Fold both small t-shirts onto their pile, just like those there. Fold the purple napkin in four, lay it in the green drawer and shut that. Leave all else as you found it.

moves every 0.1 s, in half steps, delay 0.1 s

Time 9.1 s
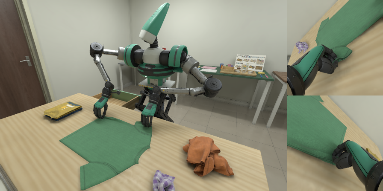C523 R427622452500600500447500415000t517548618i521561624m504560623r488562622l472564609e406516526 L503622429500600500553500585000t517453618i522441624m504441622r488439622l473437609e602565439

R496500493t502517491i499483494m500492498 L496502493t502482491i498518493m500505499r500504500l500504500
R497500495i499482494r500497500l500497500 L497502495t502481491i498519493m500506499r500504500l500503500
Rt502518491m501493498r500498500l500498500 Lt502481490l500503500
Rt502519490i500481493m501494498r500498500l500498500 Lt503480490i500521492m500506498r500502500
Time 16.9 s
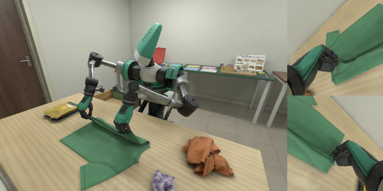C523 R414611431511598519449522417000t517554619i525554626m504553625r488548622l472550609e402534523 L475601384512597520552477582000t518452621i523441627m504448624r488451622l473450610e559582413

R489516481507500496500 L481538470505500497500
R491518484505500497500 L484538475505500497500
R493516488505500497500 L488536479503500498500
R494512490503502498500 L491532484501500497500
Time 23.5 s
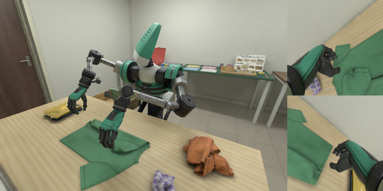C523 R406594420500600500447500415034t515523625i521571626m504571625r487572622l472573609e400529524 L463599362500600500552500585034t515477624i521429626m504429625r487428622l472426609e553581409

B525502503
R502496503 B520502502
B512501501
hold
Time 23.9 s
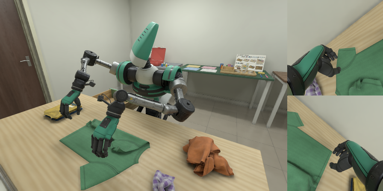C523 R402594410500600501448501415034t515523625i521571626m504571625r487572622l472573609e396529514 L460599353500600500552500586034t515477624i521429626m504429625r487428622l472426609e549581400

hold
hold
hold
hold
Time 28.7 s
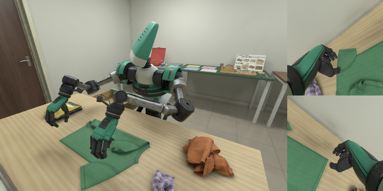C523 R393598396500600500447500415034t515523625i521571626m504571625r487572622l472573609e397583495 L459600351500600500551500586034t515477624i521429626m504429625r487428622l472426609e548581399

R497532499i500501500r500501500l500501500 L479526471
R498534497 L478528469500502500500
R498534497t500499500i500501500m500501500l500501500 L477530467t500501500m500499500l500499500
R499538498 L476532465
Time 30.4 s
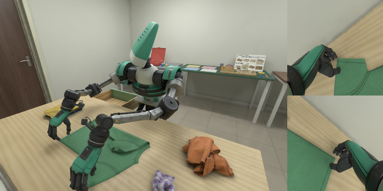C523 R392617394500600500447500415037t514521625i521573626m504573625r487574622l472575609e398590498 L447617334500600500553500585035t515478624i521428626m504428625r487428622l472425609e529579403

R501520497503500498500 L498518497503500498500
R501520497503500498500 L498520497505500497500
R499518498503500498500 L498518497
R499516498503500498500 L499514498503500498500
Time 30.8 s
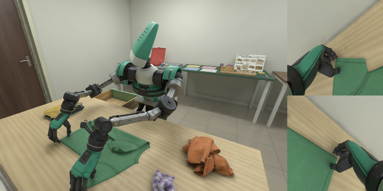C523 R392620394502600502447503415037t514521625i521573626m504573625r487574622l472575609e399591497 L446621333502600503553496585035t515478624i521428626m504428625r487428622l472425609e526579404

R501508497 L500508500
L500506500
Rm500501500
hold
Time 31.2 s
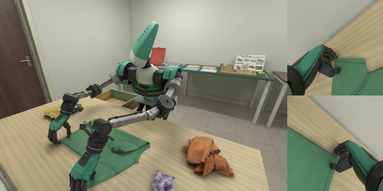C523 R392622393503600503447504415037t514521625i521572625m504573625r487574622l472575609e400591496 L446622333502600504553495585035t515478624i521428625m504428625r487428622l472425609e524578404

Rt501503500i500498500m500498500r500497500l500497500 Lt500498500i500502500m500503500r500502500l500502500
R504506503t501507499i500497500m500498500r500494500l500494500 L502506503t501493499i500504499m500502499r500506500l500506500
R505506504t501516497i500493499m500496499 L503506505t502479495i500511498m500505499l500506500
R504504507t502525492i500486497m500493498r500495500l500496500 L506504506t503467488i500518495m500508497l500505500
R505504509t504533486i500480494m500490497l500497500 L506502506t503470487i500518495m500510497r500503500l500503500
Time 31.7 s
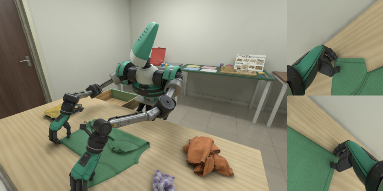C523 R392622393503600503447504415027t515528624i521571625m504570625r487569622l472570609e400592496 L446622333502600504553495585023t516470623i521433624m504431624r487433622l472430610e525579404

R505502509t503525488i500484495m500491498r500496500l500496500 L504500507t502481491i500512496m500509498r500504500l500504500
R504498507t502516492i499489496m500493498r500496500l500496500 L504498507t502486494i499513496m500506499r500505500l500504500
R504498507t502515493i499487496m500495499r500496500l500496500 L504498507t502486494i499515495m500504500r500505500l500505500
R504498507t503515493i499485495m500495499r500496500l500496500 L504500507t502485493i499517495m500504500r500505500l500505500
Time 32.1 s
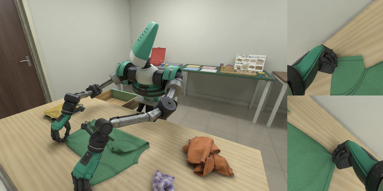C523 R393622395503600504447505415000t516548617i521561623m504561622r487564622l472566609e399592498 L447622334503600504553495585000t516451617i521439624m504442622r487437622l472435610e527580403

R504498507t503516492i499484495m500494499r500496500l500496500 L504500507t503484492i499518494m500505499r500504500l500504500
R504500507t503517491i499483494 L506500506t503483491i499519493m500505498r500503500l500504500
Rt503518491i499482494m500494498r500497500l501497500 Lt503482490i499520492m501506498r500503500
Ri500481493m501493498 L501502502l501503500
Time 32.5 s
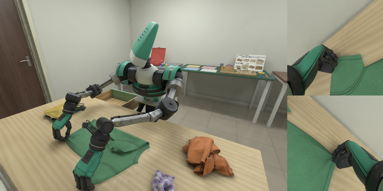C523 R394622396503600504447505415000t516549618i520561624m504559623r487559622l472561609e399592499 L448622336503600504553495585000t516451618i521439625m504444622r487443622l472441610e529581403

Rt503519490r500498500l500498500 Lt502482491i498520493r500502500
Rt503520489i499480492m501492497r500498500l500498500 Lt502481490i498521492m500505498
Ri498481493r500498500l500498500 Lr500502500l500501500
Rl500498500 Lt503479489i499522491m500506498l500502500
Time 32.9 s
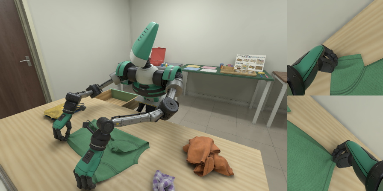C523 R394622397503600504447505415000t515550619i521560625m505558624r487556622l472558609e399592499 L448622336503600504553495585000t516451619i521439625m504446623r487445622l473444610e529582403

Rt504520489m500491497r500498500 Lr500502500
Ri498481492l500499500 Lt503479488i499523491
Rt504521488l500499500 Lt503479488m500507497l500501500
Rm500490496r500499500l500499500 Lt502479488r500501500
Rt504521488l500499500 Lt502490494i494508496r500502500l500502500
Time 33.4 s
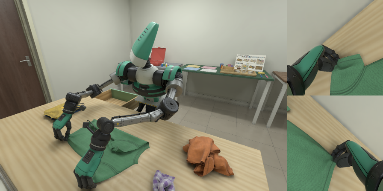C523 R394622397503600504447505415000t516551619i524556625m504558625r487554622l472556609e399592499 L448622336503600504553495585000t517441614i525453622m504450622r487448622l473446610e529582403

R501500502r500499500l500499500 Lt502493496i496505498m500503499
Ri495483493r500499500l500499500 Lt499522512i498491505m500496504r500503500l500503500
Rl500499500 Lt501519512i500495504m500499504r500504500l500504500
Rt505521487i496482492m502489495r500499500 L501498502i499499502m501501502
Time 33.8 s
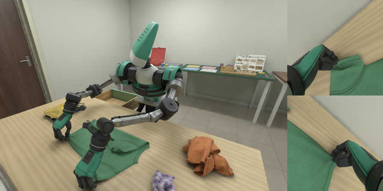C523 R394622397503600504447505415000t515551619i525556625m503557625r487553622l472555609e399592499 L448622336503600504553495585000t514437613i521453622m503450622r487449622l472448610e529582403

Ri498481491l500499500 L501498502t501515508i499502500m501504501
L500500500t501514507i499505499
Ri494483492 Lt502510504i498506498m501503498
Rt504519489i494492497r500499500 Lt503496497i497514494m501507495
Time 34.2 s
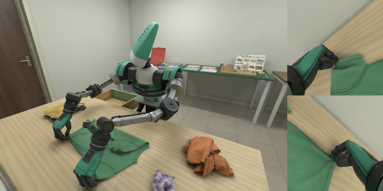C523 R394622397503600504447505415000t516553618i526548622m505558625r487552622l472554609e399592499 L448622336503600504553495585000t514440618i522448626m504451626r487453622l472451610e529582403

R500500500i496490495 L500500500t505484490i496522490m501511494
Rt507520488i499488494 Lt505483489i497521489m502511494
Rm500487494l500499500
Li496519490
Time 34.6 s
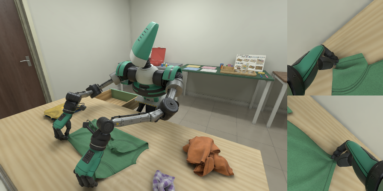C523 R394622397503600504447505415000t512553619i519549623m504559626r487551622l472553609e399592499 L448622336503600504553495584000t515439617i523450625m505452625r487453622l472451610e529582403

Li497516492m502507496
hold
hold
Lt505486491
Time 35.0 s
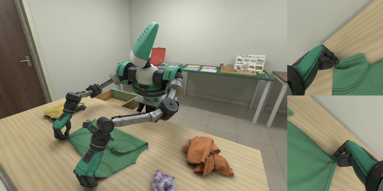C523 R394622397503600504447505415000t509553618i518547622m503560626r487551622l472552609e399592499 L448622336503600504553495585000t514437616i522452624m504455624r487453622l472451610e529582403

hold
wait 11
R499494503498500501500 L502488503498500501500
R501486506 L504476507497500502500
R504478507497500502500 L508468509497500502500
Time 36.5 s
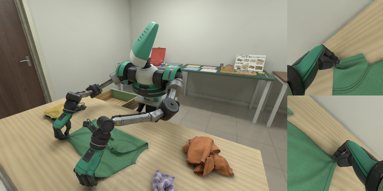C523 R394621397502600503447504415000t509553618i518547622m503560626r487551622l472552609e399592499 L448620336502600503553496585000t515437616i522452625m504456623r487453622l472451610e530582403

R507476508496500505500 L508466509497500502500
R507478508 L508468509497500502500
R504482507497500502500 L507474508497500502500
L503486505
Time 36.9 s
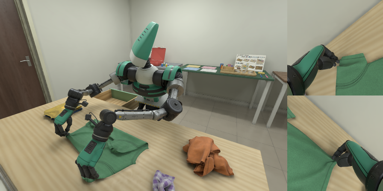C523 R395617399500600501447501415000t509553618i518547622m503560626r487551622l472552609e398592501 L450613338501600500553499585000t515437616i522452625m504456623r487453622l472451610e534582401

L501494502t502501501i497508497m500499500r500496500l500497500
Lt500505504i499506497m500498500l500496500
Lt500510506i499504496m499496500
Lt499514508i500503497m499495502
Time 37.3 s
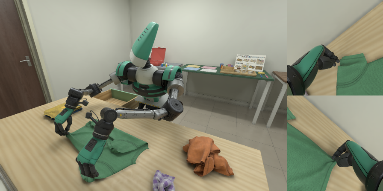C523 R395616399500600500447500415000t509553618i518547622m503560626r487551622l472552609e397592502 L450612339500600500553500585000t515437617i523450625m504455622r487450622l472448610e535582401

Lt498518507i500499498m499495502
Lt498521507i501497500m499494503
Li500498499
Lt498518507i501499500
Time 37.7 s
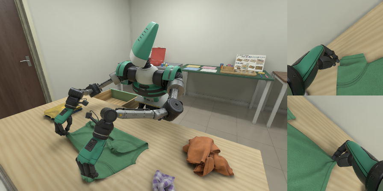C523 R395616399500600500447500415000t509553618i518547622m503560626r487551622l472552609e397592502 L450612339500600500553500585000t514440619i523451622m504454622r487449622l472447610e535582401

L496500500t497519506i501497500m499493502r500499500l500498500
L493502499498500501500t497520507i502498500m499492502r500497500l500497500
L490504499t497523507i503489502m499487502r501492499l500491500
L488506500498500501500t496523507i503490502m499490503r500496500l500496500
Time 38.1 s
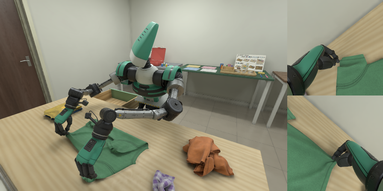C523 R395616399500600500447500415000t509553618i518547622m503560626r487551622l472552609e397592502 L449613338500600500553500585000t515443620i524451621m503452622r487447622l472445610e534581401

L486504499t496523505i501488502m499488502r500493500l500494499
L486504499498500501500t496518504i500495501m499494502r500499500l500499500
L486504499t499512501i499494501m500493501r500494500l500494500
L487506501498498501500t501504500i499499501m501498501r500498500l500498500
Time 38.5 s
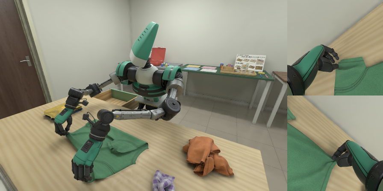C523 R395616399500600500447500415000t509553618i518547622m503560626r487551622l472552609e397592502 L446614338499600499553501585010t511465626i526440623m502440624r487441621l472439609e532581402

L488504500t502507499i499495501m501494500r500493500l500494500
L492502498498500501500t502509499i499492501m501491500r500491500l500491500
L495500498i499492501
L498500501t501504500i498495501
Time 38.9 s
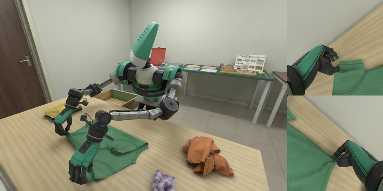C523 R395616399500600500447500415000t509553618i518547622m503560626r487551622l472552609e397592502 L444615337499600498553503585028t513475625i524432624m503432625r487432621l472430609e529581403

L501506502t501501500i498499500m500499500
L501512502i498500500
L500516500
L500518500t501500499i499500500
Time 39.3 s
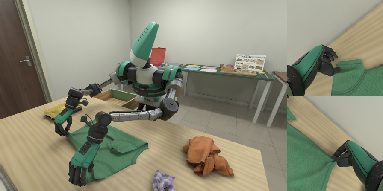C523 R395616399500600500447500415000t509553618i518547622m503560626r487551622l472552609e397592502 L444617338499600498553503585033t514477625i522429625m504429625r487429621l472427609e529582403

L501520502
L501520502
L500518500
L500514500
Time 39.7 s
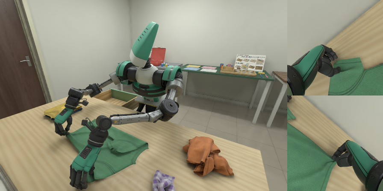C523 R395616399500600500447500415000t509553618i518547622m503560626r487551622l472552609e397592502 L444621338499600498553503585033t514477624i521429625m504429625r487429621l472427609e529584404

L500508500
hold
hold
L503506501t501499500m500502500r500502500l500502500
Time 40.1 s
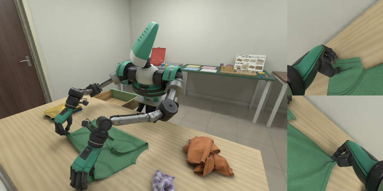C523 R395616399500600500447500415000t509553618i518547622m503560626r487551622l472552609e397592502 L443622338499600498553503585033t514477624i521429625m504429625r487429621l472427609e529584404

L504506503t501496500i500503500m500504500r500505500l500505500
L504506503m500504500l500505500
L502506503t501495500i500505500m500504500r500505500l500505500
L502506503t500497500m500504500r500505500l500505500
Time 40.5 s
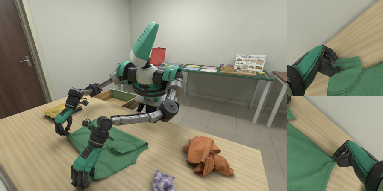C523 R395616399500600500447500415000t509553618i518547622m503560626r487551622l472552609e397592502 L444622338499600498553503585026t515474624i521432625m504433625r487434622l472432609e530584404

L502506503t500495500i500505500m500504500r500505500l500506500
L504506503t501492500m500504500r500505500l501505500
L504506503t501495500i500503500m500504500r500504500
Li500504500m500505500
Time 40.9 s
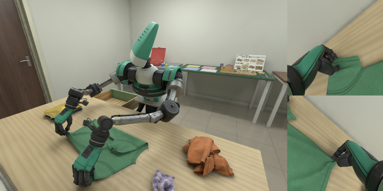C523 R395616399500600500447500415000t509553618i518547622m503560626r487551622l472552609e397592502 L444622339499600498553503585015t514468624i521437625m504438625r487440622l472439609e531585404

Lt500497500
Li500504500m500505500r500503500l500503500
Li500504500m500505500r500505500l500505500
L503506501t501497500i500504500m500505500r500505500l500505500
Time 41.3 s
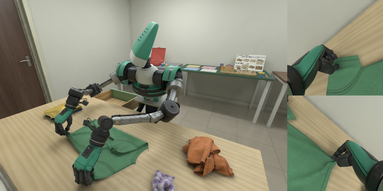C523 R395616399500600500447500415000t509553618i518547622m503560626r487551622l472552609e397592502 L444622339499600498553503585008t514465624i521442625m504444625r487443622l473441609e531585404

Lt501497500i500504500m500505500r500505500l500505500
Lt501497500i500504500m500505500r500505500l500505500
Lt500496500i500504500m501506499r500505500l500506500
Lt500496500i500505500m501505499r500504500
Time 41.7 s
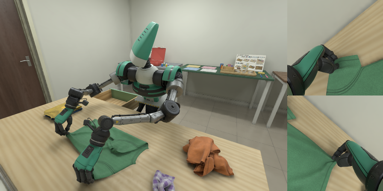C523 R395616399500600500447500415000t509553618i518547622m503560626r487551622l472552609e397592502 L445622340499600497553503585001t515464624i521447625m503449626r487450622l472448610e531585403

Lt500499500i500505499
Lt500498500m500502499
Lt501492498m500504498
Lt502486496i499506498m500505497
Lt502483494i498508497m501506497
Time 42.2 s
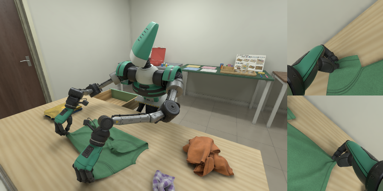C523 R395616399500600500447500415000t509553618i518547622m503560626r487551622l472552609e397592502 L444622340499600497553503585000t515463625i522449626m504450626r487453622l472451609e531585403

Lm501506497
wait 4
R501496502 L503492501
R505492504498500501500 L504476503
R506490506 L505464504
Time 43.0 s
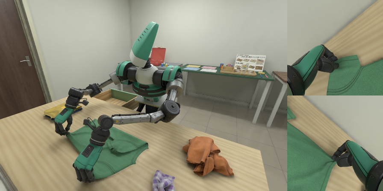C523 R395615399500600500447500415000t509553618i518547622m503560626r487551622l472552609e397592502 L445620340499600498553503585000t514462625i520449626m504450626r487453622l472451609e532585403

R505492509497500502500 L505456509
R505492509495500503500 L507454512e513482490
R506492510495500503500 L509456516
R507492512495500503500 L513460520500500500500
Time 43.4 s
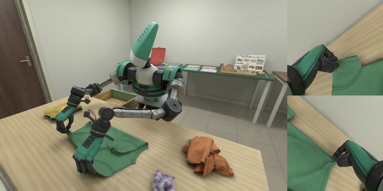C523 R397614400498600496447496415000t509553618i518547622m503560626r487551622l472552609e397592504 L446611342499600497553503585000t514462625i520449626m504450626r487453622l472451609e533582402

R507492512494500506500 L515460523498500501500
R509492511494500506500 L519460530497500502500
R510494513493500504500 L524462539495500503500
R508496514493500504500 L531464547494500506500
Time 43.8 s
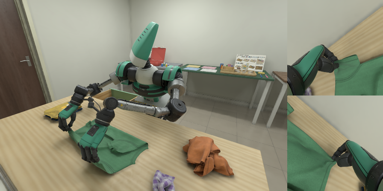C523 R398612403495600492447490416000t509553618i518547622m503560626r487551622l472552609e396593507 L450603347497600495553506585000t514462625i520449626m504450626r487453622l472451609e539582400

R508498514491500505500 L535466554494500506500
R510500513491500505500 L535472558493500504500
R508500514492500507500 L536480560493500504500
R507502512492500507500 L537490557493502504500e552508503
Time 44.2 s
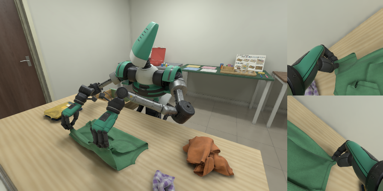C523 R400612405491598485448483416000t509553618i518547622m503560626r487551622l472552609e395594512 L457596359493599489552513584000t514462625i520449626m504450626r487453622l472451609e549584400

R507502512491500505500 L537502557491502505500
R510504513491500505500 L535510558492500507500
R510506513491500505500 L535514558492500507500
R507506512493500504500 L535518554491500505500
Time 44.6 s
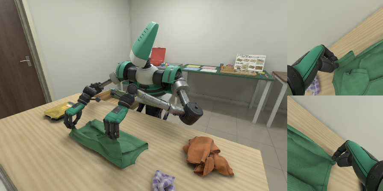C523 R401612408487597479449475418000t509553618i518547622m503560626r487551622l472552609e394595517 L464596371488598482552522583000t514462625i520449626m504450626r487453622l472451609e560587401

R506504510494500506500 L534522552491500505500
R506504510494500506500 L529524548491500505500
R508506509493500504500 L526524543491500505500
R508508509493500504500 L522526536493500504500e536504514
